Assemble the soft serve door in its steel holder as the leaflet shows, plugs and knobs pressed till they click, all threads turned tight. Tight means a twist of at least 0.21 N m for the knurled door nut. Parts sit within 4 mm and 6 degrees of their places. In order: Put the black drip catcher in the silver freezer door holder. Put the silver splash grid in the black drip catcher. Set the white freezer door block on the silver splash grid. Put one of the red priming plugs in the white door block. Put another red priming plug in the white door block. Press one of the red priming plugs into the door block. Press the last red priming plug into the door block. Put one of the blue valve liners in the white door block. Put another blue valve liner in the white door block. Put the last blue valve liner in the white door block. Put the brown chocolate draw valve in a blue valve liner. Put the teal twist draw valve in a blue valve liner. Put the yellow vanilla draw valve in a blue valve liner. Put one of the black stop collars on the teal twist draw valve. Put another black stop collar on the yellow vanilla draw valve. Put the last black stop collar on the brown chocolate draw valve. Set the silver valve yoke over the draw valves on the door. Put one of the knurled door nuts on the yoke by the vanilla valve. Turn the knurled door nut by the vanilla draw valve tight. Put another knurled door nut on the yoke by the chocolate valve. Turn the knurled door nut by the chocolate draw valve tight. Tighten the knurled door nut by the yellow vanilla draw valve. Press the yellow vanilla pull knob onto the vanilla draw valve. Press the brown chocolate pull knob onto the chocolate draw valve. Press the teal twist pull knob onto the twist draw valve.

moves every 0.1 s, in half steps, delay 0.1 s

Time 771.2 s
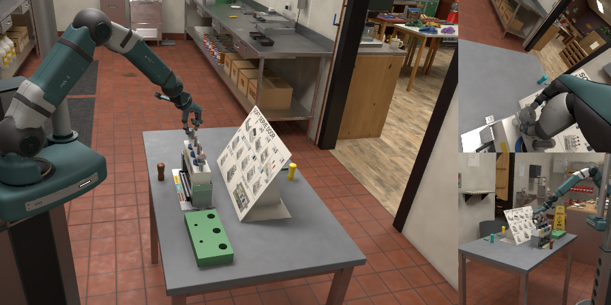C530 R473669593500600500566500575016t515525625i515568625m506543574e411562517

Ri500495500
Rt501503500i501498499
Rt501508499i501495498m500500498
Rt501512498i501491497m500500497
Rm500500497
Rt501511498i501490498m500500497
Rm500500497
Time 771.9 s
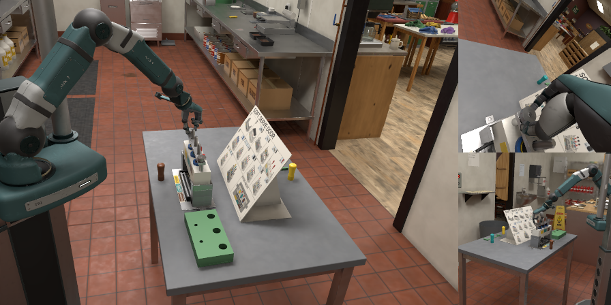C530 R473669593500600500566500575014t515525624i515565625m507544571e411563517

Rm500500497
Rm500500497
hold
Rm500500497
hold
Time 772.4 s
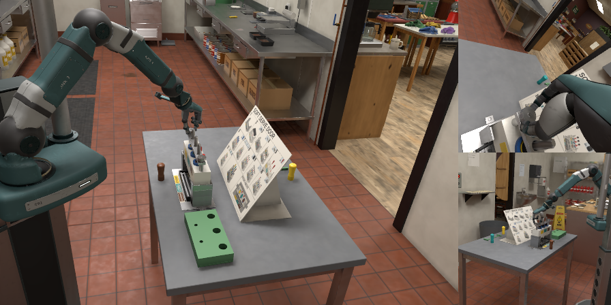C530 R473669593500600500566500575014t515525624i515564626m507544567e411563517

Rm500500497
hold
hold
Rm500501499
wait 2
Rt500507498i501493498m500500501
Rt500497500i500503500m500499502
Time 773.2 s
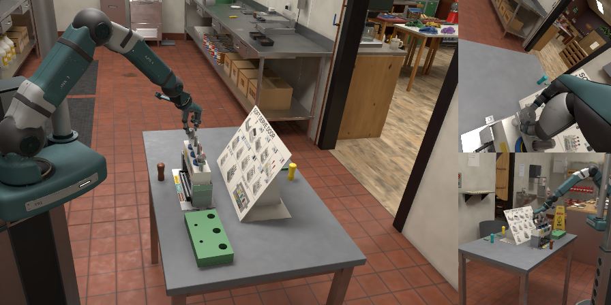C530 R473669593500600500566500575015t515525624i515564626m507545563e411563517

Rt499495500i501505500m500499503
Rt494497500i506503500m500500503
Rt488501500i512499500m500500503
Rt484506500i515494500
Rt488509500i511492500m500500502
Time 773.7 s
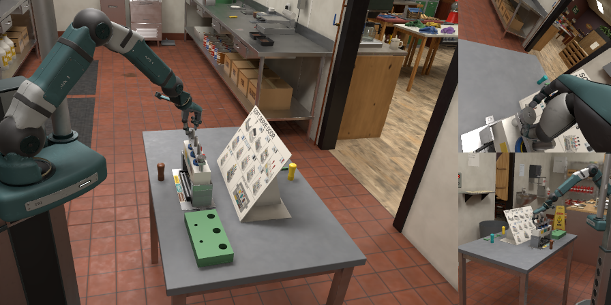C530 R473669593500600500566500575020t508521624i522568626m507544567e411563517

Rt496509500i504491499
Rt505511500i496489498
Rt509512499i493488497m500500501
Rt510507500i493490498
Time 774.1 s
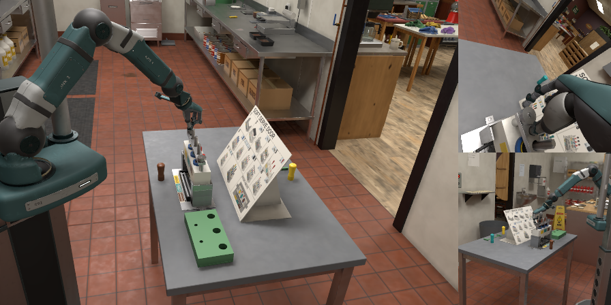C530 R473669593500600500566500575005t499532625i531559625m507544569e411563517

Ri494491497
Rt510505499i494491496
Rt511505499i493492496
Rt513506498i493492496m500500501
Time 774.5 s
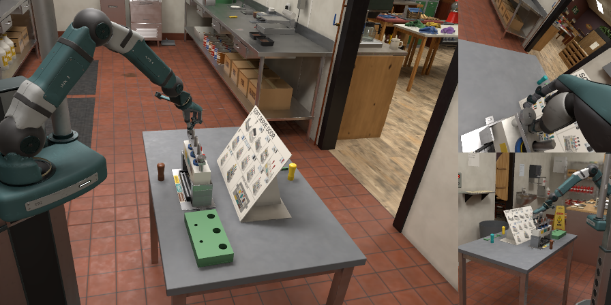C530 R473669594500600500566500575004t500532624i529559626m507544569e411563517

Rt514506498i492492496
Rt515506498i493491496
Rt515507499i494491497
Rt514508499
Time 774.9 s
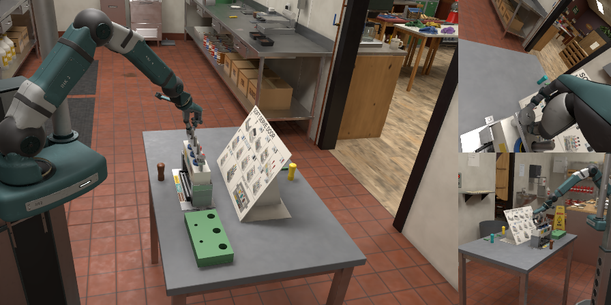C530 R473669593500600500566500575008t504530623i520561625m507544570e411563517

Rt510495502i497504501
Rt509492501i499508501
Rt507492501i499509501
Rt499496500i503504500
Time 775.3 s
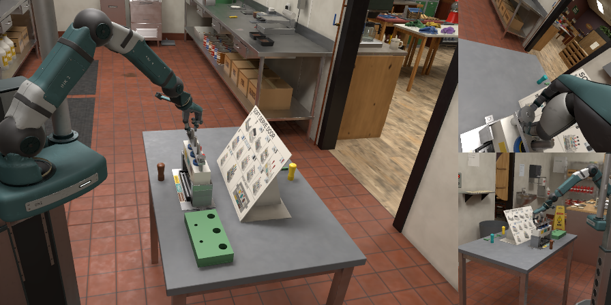C530 R473669593500600500566500575016t512524625i515565626m507544570e411563517

Rt491500500i510500500
Rt485505500i514495500
Rt486508500i514492500
Rt493509500i507492500
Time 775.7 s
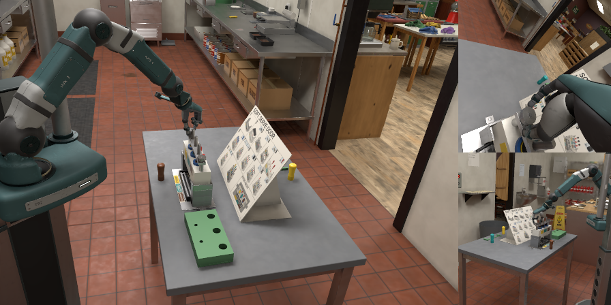C530 R473669593500600500566500575019t505522625i525567626m507544570e411563517

Rt502511499i499490498
Rt508512499i493488497
Rt509511499i493488496
Rt509505500i494491497
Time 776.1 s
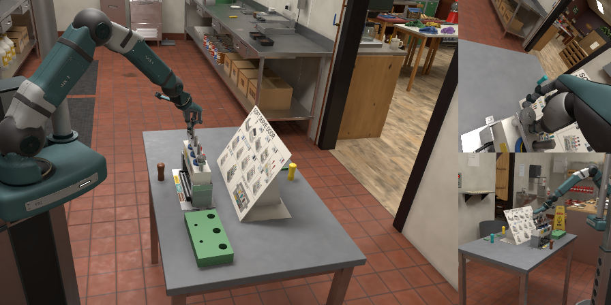C530 R473669593500600500566500575003t500533624i531558626m507544570e411563517

Rt510505500i494492497
Rt511505499i493492496
Rt512505498i493492496
Rt513506498i493492496
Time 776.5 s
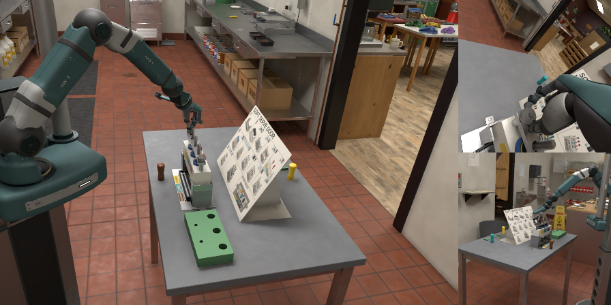C530 R473669594500600500566500575005t501532624i527560626m507544570e411563517

Rt514506499i493491497
Rt515507499i493491497
Rt514508498
Rt514508498
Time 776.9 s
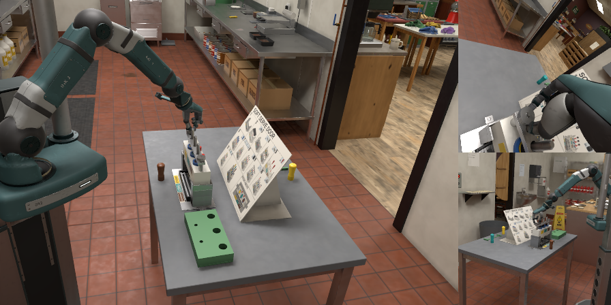C530 R473669593500600500566500575008t505530623i517561625m507544570e411563517

Rt509493501i498506500
Rt508491502i499509501
Rt505492501i501508501
Rt495498500i507502500
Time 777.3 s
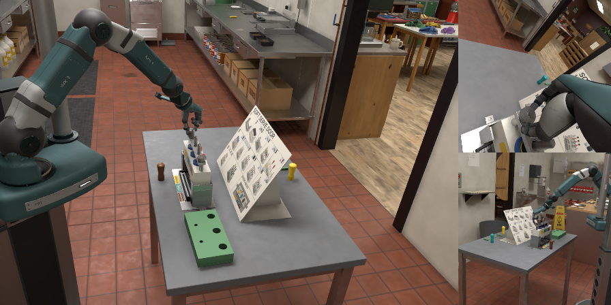C530 R473669593500600500566500575018t513522625i515567626m507544570e411563517

Rt488503500i513497500
Rt485507500i515493500
Rt490509500i510492500
Rt498510500i502491499
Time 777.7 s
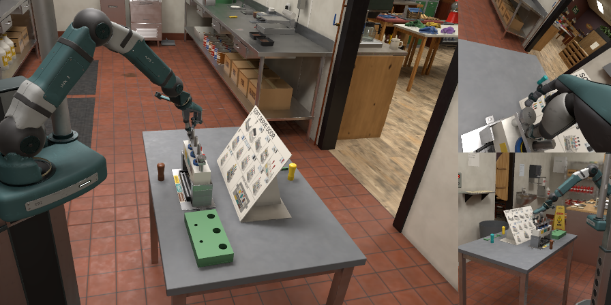C530 R473669593500600500566500575014t499525625i531564626m507544570e411563517

Rt506511500i495489498
Rt509512499i492488497
Rt510506499i494491497
Ri494491497
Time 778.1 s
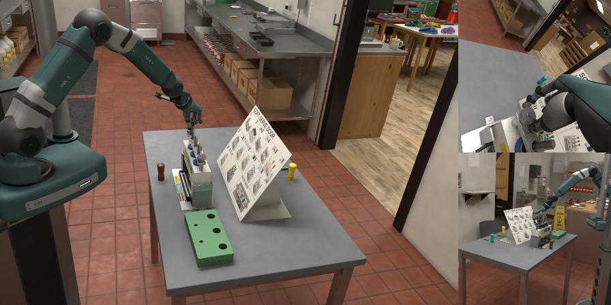C530 R473669593500600500566500575003t500533625i530558626m507544570e411563517

Rt511505499i494492496
Rt511505499i493492496
Rt513506499i493492496
Rt514506499i493492497
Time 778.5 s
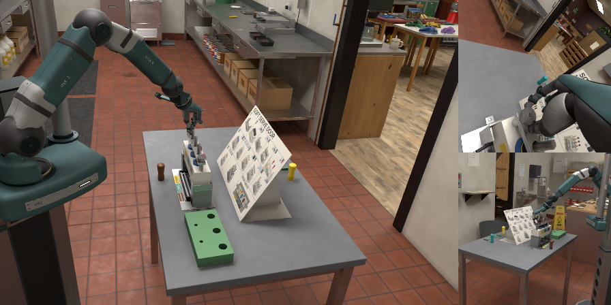C530 R473669594500600500566500575006t501532623i526560626m507544570e411563517

Rt515507499i493491497
Rt515507499i494491497
Rt514508498
Rt510494501i497504500
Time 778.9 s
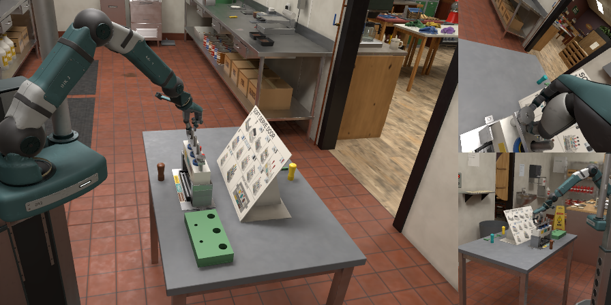C530 R473669593500600500566500575008t505530624i517561625m507544570e411563517

Rt509491501i499508501
Rt507492501i500508501
Rt498497500i505503500
Rt489501500i511499500
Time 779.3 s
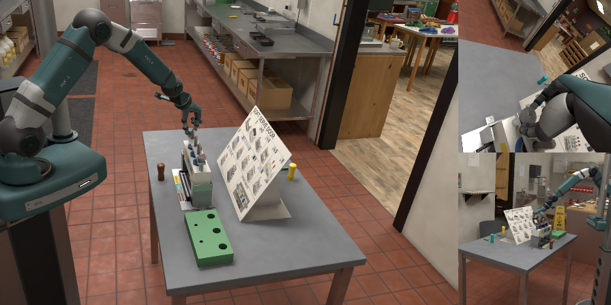C530 R473669594500600500566500575020t514522624i516568626m507544570e411563517

Rt485506500i515495500
Rt487508500i513493500
Rt495509500i505492499
Rt503511500i497490498
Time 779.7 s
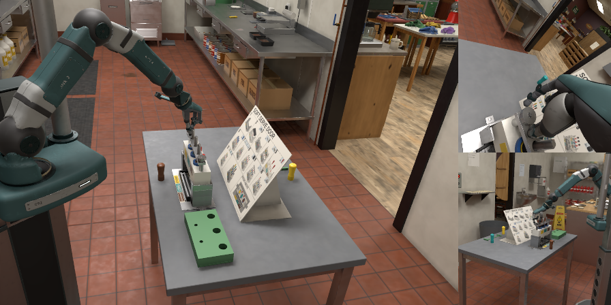C530 R473669593500600500566500575012t498527625i532563626m507544570e411563517

Rt509512499i493488497
Rt510507500
hold
Rt509505500i494491497
Rt510505500
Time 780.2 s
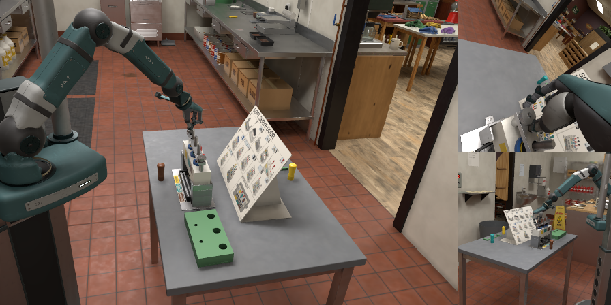C530 R473669593500600500566500575004t501533625i530559626m507544570e411563517

Rt510505499i493492496
Rt511506499
Rt512506499i494492497
Ri495492497
Rt513506499
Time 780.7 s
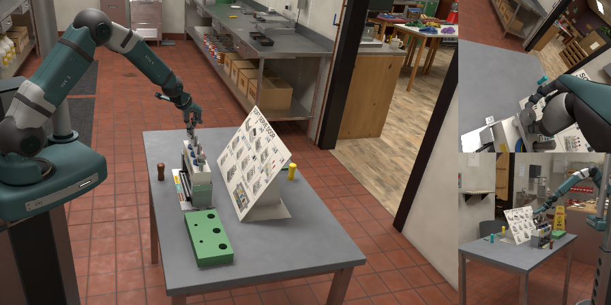C530 R473669594500600500566500575006t501531624i525561626m507544570e411563517

Rt510507499
Rt507503500i499496498
Rt504495501i501503500
Rt503492501i502506500
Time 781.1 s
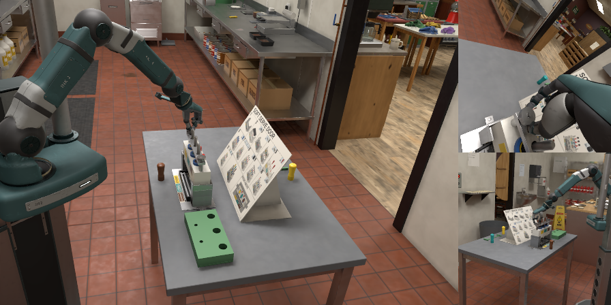C530 R473669593500600500566500575008t503530623i522562625m507544570e411563517

Rt504492501i500505500
Rt505495500i497504500
Rt507497500i493503500
Rt508498500i493502500
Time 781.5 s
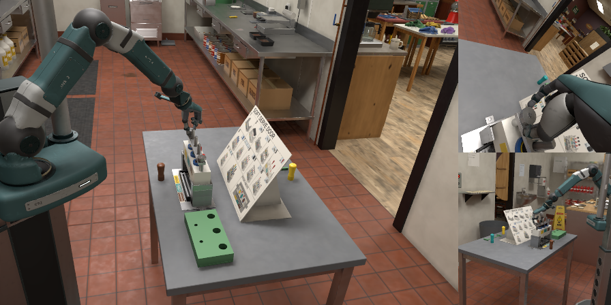C530 R473669593500600500566500575019t509522624i521568625m507544570e411563517

Rt499500500i501500500
Rt501501500i499502500m500500503
Rt502502500i498502500m499500504
Rt504499500i497504500
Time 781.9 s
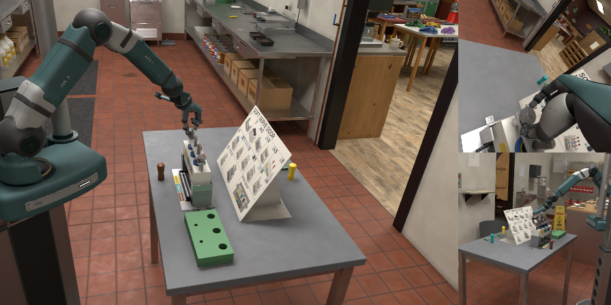C530 R473669593500600500566500575021t512521624i518570626m507544572e411563517

R498502499i498503500
R496502500
hold
hold
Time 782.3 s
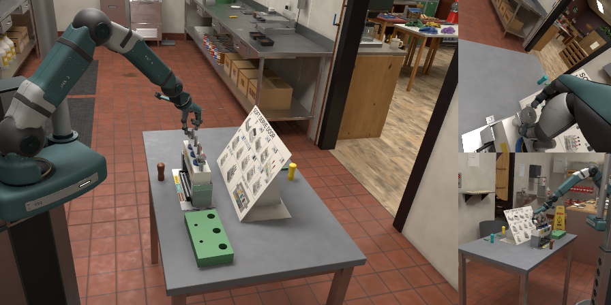C530 R472669593500600500566500575023t515520624i515573626m506544574e411562517

hold
Rt500506500i500495500
hold
Ri500494500
Rt500499500i500494500
Rt500499500i500494500
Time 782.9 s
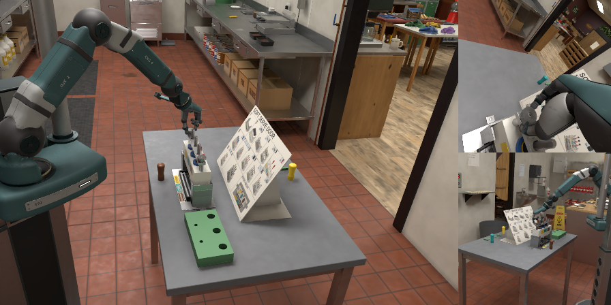C530 R472669593500600500566500575017t515524625i515569626m506544574e411562517

Ri500494500
Rt500504499i500496499
Rt501509498i501494497m500500498
Rt501513497i502490496m500500497
Rt501511498
Rm500500497
Rm500500497
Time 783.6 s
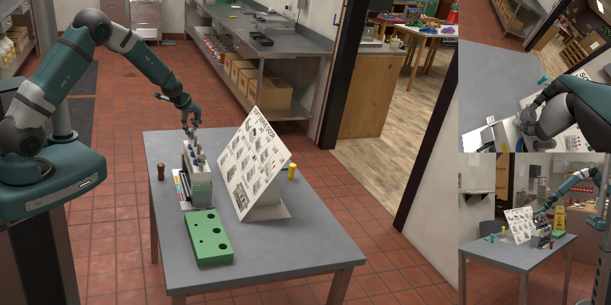C530 R472669593500600500566500575014t515525624i516564625m506544571e411562517

Rm500500497
hold
Rm500500497
hold
Rm500500497
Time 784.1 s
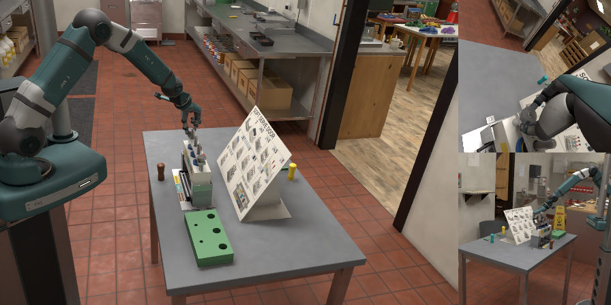C530 R472669593500600500566500575014t515525624i516564625m506544567e411562517

hold
Rm500500497
hold
hold
hold
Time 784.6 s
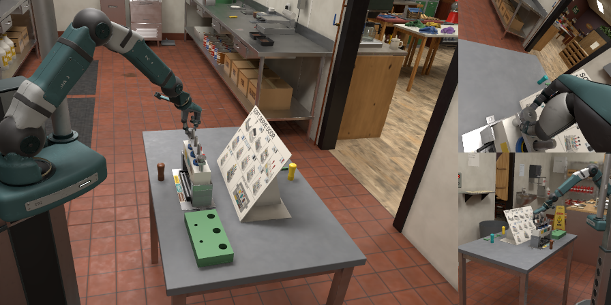C530 R472669593500600500566500575014t515525624i516564625m506544563e411562517

hold
Rt501508498i501492498m500500501
Rt500498500i500502500m500500502
Rt499495500i501505500m500500503
Rt495497500i505504500
Rt489500500i511500500m500500502
Rt486505500i514495500m500500502
Rt487507500i511493500
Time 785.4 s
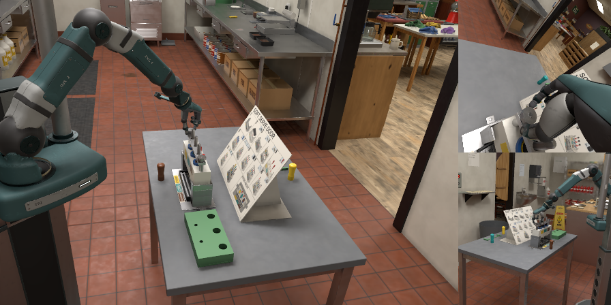C530 R472669593500600500566500575020t510522624i522568625m506544566e411562517

Rt495508500i504492499m500500502
Rt504511499i497490498
Rt509513499i493488497
Rt510508500
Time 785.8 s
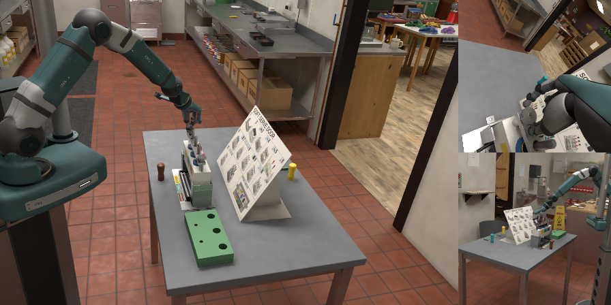C530 R472669593500600500566500575006t500531624i531559625m506544568e411562517

Rm500500501
Rt510507499i494492497
Rt511507498i493492496
Rt512507498i492492496
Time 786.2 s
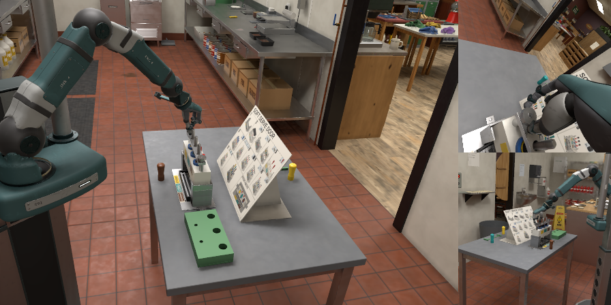C530 R472669593500600500566500575007t503530625i528560625m506544569e411562517

Rt513508497i493492496
Rt514509498i494491497
Rt514510498i494490497
Rt514511498
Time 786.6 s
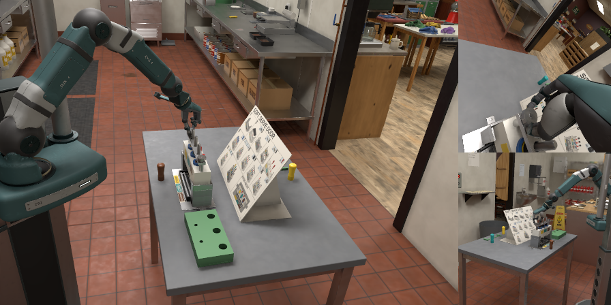C530 R472669594500600500566500575012t506527624i520563625m506544569e411562517

Rt510498501i497501500
Rt509495500i499504500
Rt508494500i499505500
Rt500497500i502503500
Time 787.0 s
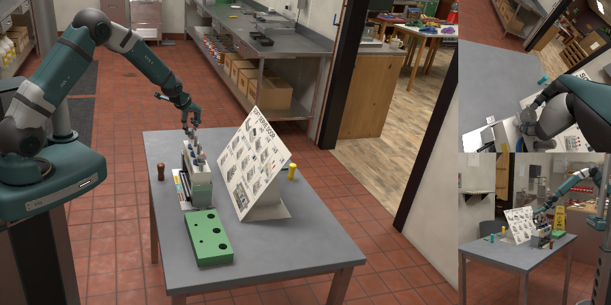C530 R472669594500600500566500575018t516523624i515567625m506544569e411562517

Rt491499500i508501500
Rt485504500i514496500
Rt484507500i514493500
Rt491508500i508492499
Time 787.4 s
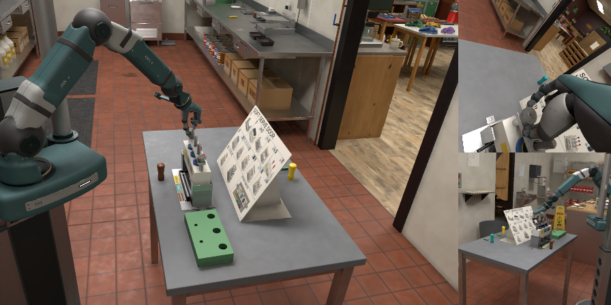C530 R472669593500600500566500575018t505523625i527566626m506544569e411562517

Rt500510499i500491498
Rt508512499i495489497
Rt509512499i493489497
Rt510507500i494491498
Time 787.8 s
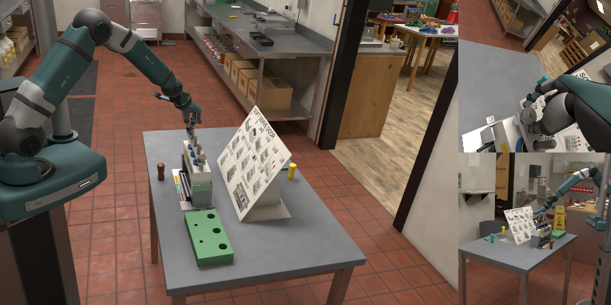C530 R472669593500600500566500575005t501531624i530559625m506544569e411562517

Rt510507499i494492497
Rt511507499i494492497
Rt512507498i494492496
Rt513508498i493492496
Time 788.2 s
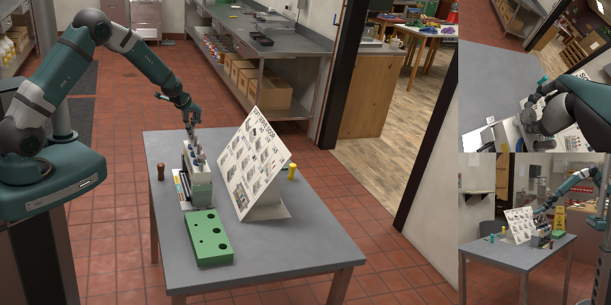C530 R472669594500600500566500575008t503530624i527560625m506544569e411562517

Rt514508497i493492496
Rt514509498i493491497
Rt514510498
Ri498489497
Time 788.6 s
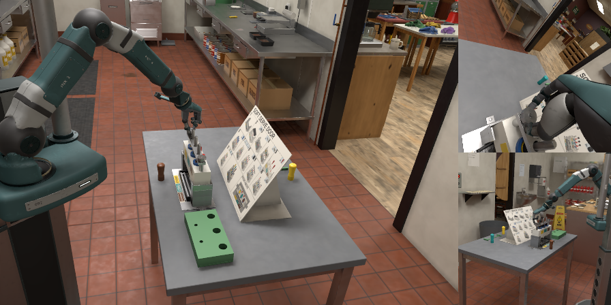C530 R473669593500600500566500575012t508527624i518563625m506544569e411562517

Rt509507499i500492498
Rt509499500i499500499
Rt509494501i498505500
hold
Rt502497500
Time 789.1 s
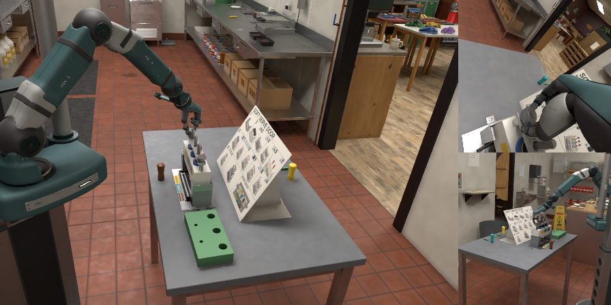C530 R472669594500600500566500575017t515523624i515566625m506544569e411562517

Rt499498500i501502500
hold
Rt500501500i499500500
Rt499501500i499501500m500500502
Rt499502500i500502500
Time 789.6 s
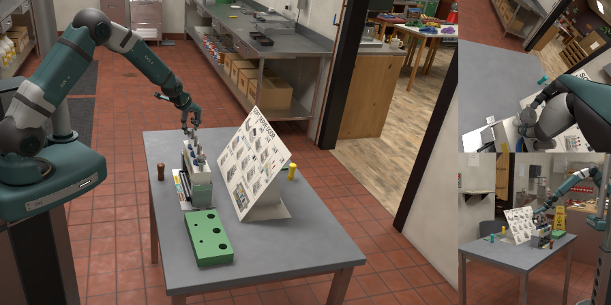C530 R472669593500600500566500575021t516521625i515569625m506544569e411562517

Rm500500502
Rt499506500i500496500m500500504
Rt500506500i500496500
Rt500506500i500496500m500500502
Rt500500499i500495500
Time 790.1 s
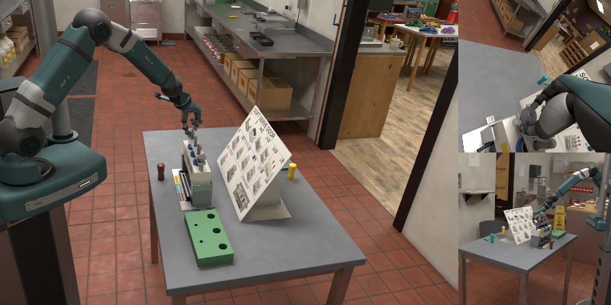C530 R472669593500600500566500575016t515525625i515568625m506544574e411562517

hold
Rt500504499i500499500
Rt501509499i501497499m500500499
Rt501513498i501493498m500500497
Rt501514497i501491497
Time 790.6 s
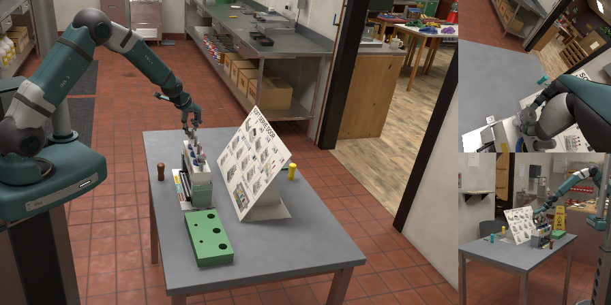C530 R472669593500600500566500575015t515525624i515566625m506544574e411562517

Rm500500497
Rt501512497m500500497
Rm500500497
Rm500500497
